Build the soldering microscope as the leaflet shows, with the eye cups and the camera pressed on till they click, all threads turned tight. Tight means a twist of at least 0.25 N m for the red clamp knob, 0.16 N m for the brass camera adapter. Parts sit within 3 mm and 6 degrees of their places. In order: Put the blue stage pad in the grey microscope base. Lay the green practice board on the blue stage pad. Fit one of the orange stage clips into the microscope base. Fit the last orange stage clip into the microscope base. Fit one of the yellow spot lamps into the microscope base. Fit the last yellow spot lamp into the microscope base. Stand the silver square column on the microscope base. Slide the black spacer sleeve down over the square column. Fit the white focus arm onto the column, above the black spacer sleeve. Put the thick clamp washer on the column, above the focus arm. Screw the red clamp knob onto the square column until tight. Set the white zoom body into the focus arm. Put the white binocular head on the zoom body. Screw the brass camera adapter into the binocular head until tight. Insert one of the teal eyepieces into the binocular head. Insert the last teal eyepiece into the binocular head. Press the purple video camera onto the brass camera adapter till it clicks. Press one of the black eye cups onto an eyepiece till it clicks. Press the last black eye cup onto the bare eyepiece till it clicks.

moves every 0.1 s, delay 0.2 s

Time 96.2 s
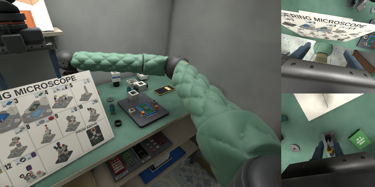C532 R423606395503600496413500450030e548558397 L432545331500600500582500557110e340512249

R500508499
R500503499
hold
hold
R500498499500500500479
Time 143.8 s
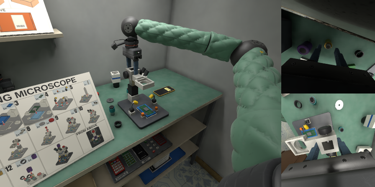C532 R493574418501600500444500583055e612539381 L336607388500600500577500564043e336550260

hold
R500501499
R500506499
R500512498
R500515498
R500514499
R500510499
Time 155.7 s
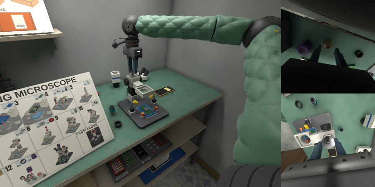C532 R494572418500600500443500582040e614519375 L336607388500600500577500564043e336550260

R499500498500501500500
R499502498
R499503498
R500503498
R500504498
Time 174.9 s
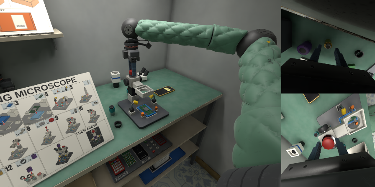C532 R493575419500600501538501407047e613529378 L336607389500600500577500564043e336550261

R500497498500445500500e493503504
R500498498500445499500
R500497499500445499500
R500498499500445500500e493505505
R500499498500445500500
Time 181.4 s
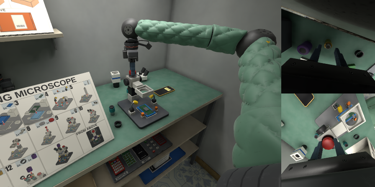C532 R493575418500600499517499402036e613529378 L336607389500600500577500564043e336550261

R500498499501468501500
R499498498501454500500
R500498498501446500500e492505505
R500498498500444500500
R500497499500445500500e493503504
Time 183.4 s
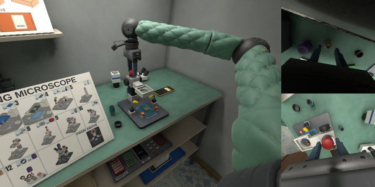C532 R493575419500600500452500588047e613537380 L336607389500600500577500564043e336550260

R500498499500450500500e493503504
R500498499500462500479
R500498498501491500500
R500499498501522500500
R500498499500543500500e494499503
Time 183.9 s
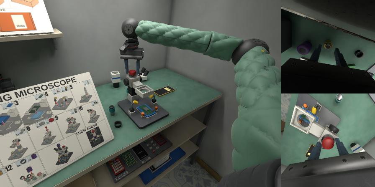C532 R493575418500600500401500517047e613538380 L336607388500600500577500564043e336550260

R499498499500550500500
R499498499500553500500e494495502
R499498498500553500500
R500498498501554501500
R500498499501554501500e495497502
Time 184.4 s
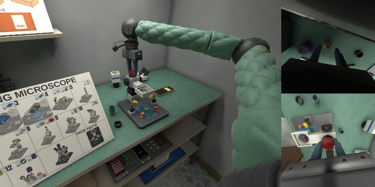C532 R493575418501600500435500576036e613537380 L336607389500600500577500564043e336550260

R500498499500554501500
R499498499500554500500e495496502
R499498499501554500500
R499498499501555500500e494495502
R500498499501553500500
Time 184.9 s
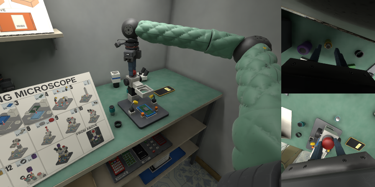C532 R493575418500600500537500593036e613535380 L336607389500600500577500564043e336550260

R500498499501554500500
R500498499501554500500e494496502
R500498498501555500500
R500498498501554500500
R500498499501554500500e494495502
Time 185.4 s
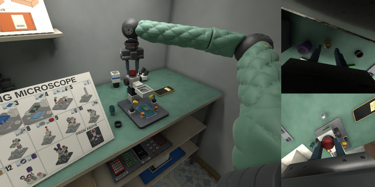C532 R493575418500600500598500521036e613533379 L336607389500600500577500564043e336550261

R500498499500554500500
R499498499500554500500
R499498498500553500500e492496503
R499498498500553500500
R500498498500546500500e493495502
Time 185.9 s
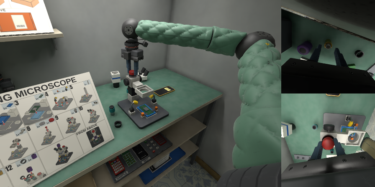C532 R493575419500600500571500430036e613531379 L336607389500600500577500564043e336550261

R500498498500535500500
R500498498500520500500
R499498498500507500500
hold
hold
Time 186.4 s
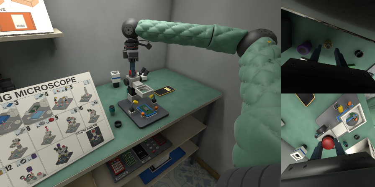C532 R493575418500600500517500402036e614529378 L336607389500600500577500564043e336550261

R500498499500493500510
R500498499500484500500
R500498498500469500500e494502504
R500498498500454500500
R500498498500447500500e492504505
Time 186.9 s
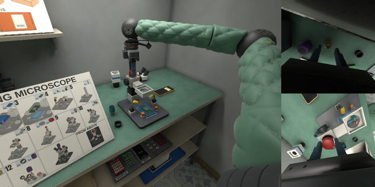C532 R493575419500600500533500406046e613530378 L336607389500600500577500564043e336550260

R500498499500445500500
R500497499500444500500e494504504
R500498499500445500500
R500498498500444500500e492504505
R500499498500444499500
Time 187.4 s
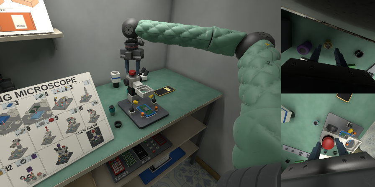C532 R493575418500600500593500464046e614532379 L336607389500600500577500564043e336550260

R500498498500445500500e493502504
R499498499500444500500
R500498499500445500500
R500499498500445500500e492505505
R500498498500444500500
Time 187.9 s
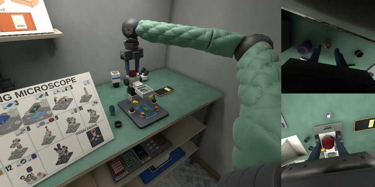C532 R493575419500600500573500568046e613534379 L336607389500600500577500564043e336550261

R500497498501444500500
R500498498501445500500e494504504
R500499499500445500500
R500498499500444499500e493502504
R500499499500445499500
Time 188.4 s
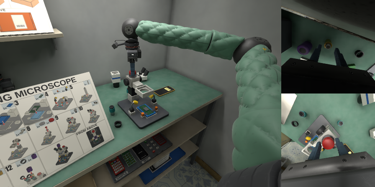C532 R493575418500600500481500598046e613536380 L336607388500600500577500564043e336550260

R499498498500444500500e494504504
R499498498500445500500
R500498498501450500500
R500498499500462500479e493503504
R500498499500492500500
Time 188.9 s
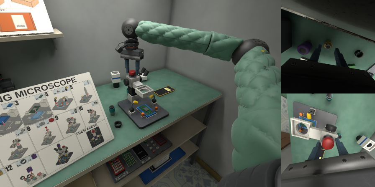C532 R493575418500600500410500545046e613538380 L336607389500600500577500564043e336550260

R500498498500523500500
R500498498500542500500e495497502
R500498498500550500500
R499498498500553500500
R499498499500553500500e493497503
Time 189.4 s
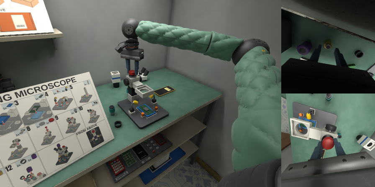C532 R493575418500600500416500554036e613538380 L336607388500600500577500564043e336550260

R499498499500554500500
R500498498500554500500e494496502
R500498498500555500500
R500498498500555500500e494495502
R499498498500554500500
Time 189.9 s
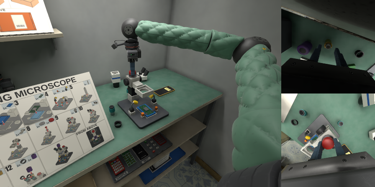C532 R493575418500600500488500599036e613536380 L336607388500600500577500564043e336550260

R499498498500554500500
R500498499500554501500e494496502
R500498499500553501500
R500498498501554500500
R499498498501554500500e493497503
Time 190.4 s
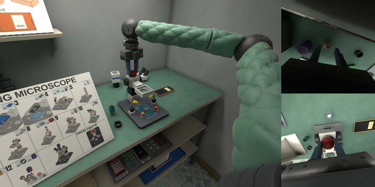C532 R493575418500600500576500564036e613534379 L336607389500600500577500564043e336550260

R499498499500554501500
R500498499500553501500e493495502
R500498499501554500500
R499498499501554500500
R499498499501555500500e494496502
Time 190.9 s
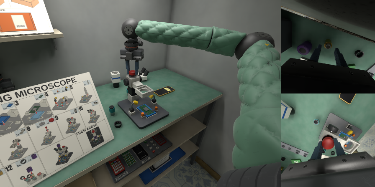C532 R493575418500600500593500463036e613532379 L336607389500600500577500564043e336550261

R500498499501553500500
R500498498501545500500
R500498499501535500500e494495502
R500498499501520500500
R500498499501507500500
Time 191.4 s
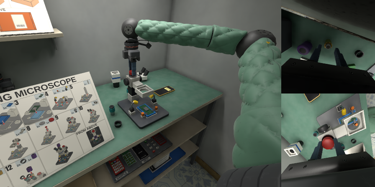C532 R493575418500600500529500404036e613530378 L336607389500600500577500564043e336550261

hold
hold
R500498499501494500511
R500498498501485500500
R499498498501468500500
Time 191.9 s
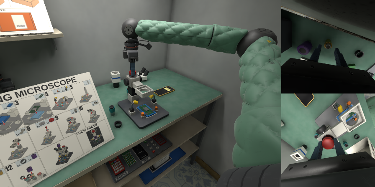C532 R493575418500600500518500402036e613529378 L336607389500600500577500564043e336550261

R499498499501453500500e493505505
R500499499500445500500
R500498499500445500500e494503504
R500498498500444500500
R500497498500445500500
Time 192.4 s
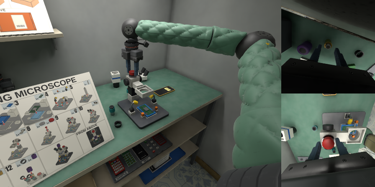C532 R493576418500600500579500438047e614531378 L336607389500600500577500564043e336550261

R500498498500445499500e492504505
R500499499501444499500
R499498499501445500500e493503504
R500498499500444500500
R500498498500444500500
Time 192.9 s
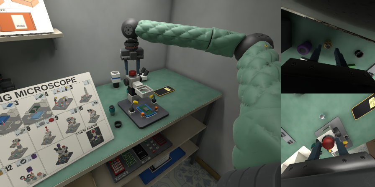C532 R493575418500600501594499534047e613533379 L336607389500600500577500564043e336550260

R500499498500444500500e492504505
R500498498500445499500
R500498499500445499500
R500499499500444500500e493503504
R500498499500444500500
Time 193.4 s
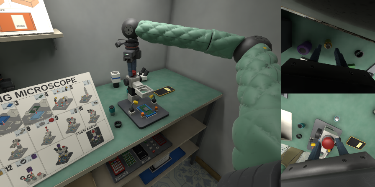C532 R493575418500600500521500598047e613535380 L336607389500600500577500564043e336550260

R500497498500444500500
R500498498500444500500e492505505
R500499499500445500500
R500498498501445500500e493503504
R500498498501451500500
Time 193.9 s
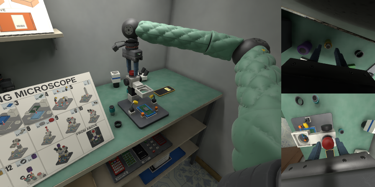C532 R493575418500600500428500569047e613537380 L336607389500600500577500564043e336550260

R500497498500462500479
R500498499500491500500
R499499499500522500500e493497503
R499499499500542500500
R499499498500550500500
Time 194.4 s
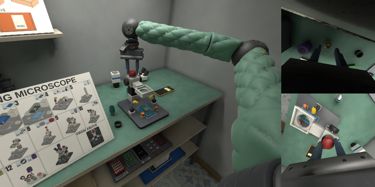C532 R493575418500600500403500523037e613539380 L336607389500600500577500564043e336550260

R500499499500553500500e494497502
R500499499500553500500
R500499498500554500500
R500499498500554500500e493497503
R500499499500554500500
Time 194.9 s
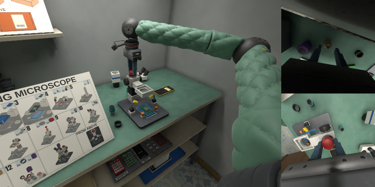C532 R493575419500600500460500592037e613537380 L336607389500600500577500564043e336550261

R499499499500554500500e494494502
R499499498500554500500
R500499498500551500500
R500499498500538500500
R500499498500526500500e495497502
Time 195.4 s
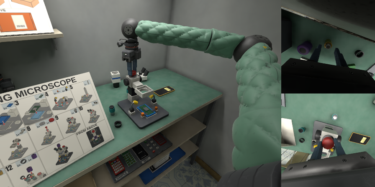C532 R493575419500600500554500584037e613535380 L336607389500600500577500564043e336550261

R500499498500519500500
R499499498500518500500
R499499499500518500500
R500499499500520500500
R500499498501532500500
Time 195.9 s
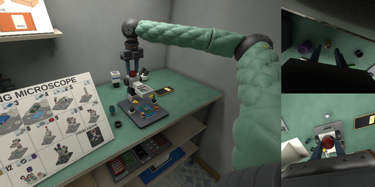C532 R493575418500600500586500552037e613534379 L336607389500600500577500564043e336550261

R500499498501545500500e494496502
R500499499500552500500
R499499499500554500500e494495502
R499499498501555500500
R499499498501554500500e494495502
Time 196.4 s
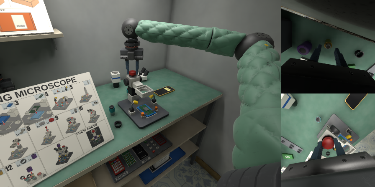C532 R493575419500600500600500492037e613533379 L336607389500600500577500564043e336550261

R500499499500553500500
R500499499500553500500
R500499498501545500500e494496502
R499499498501536500500
R499499499500520500500
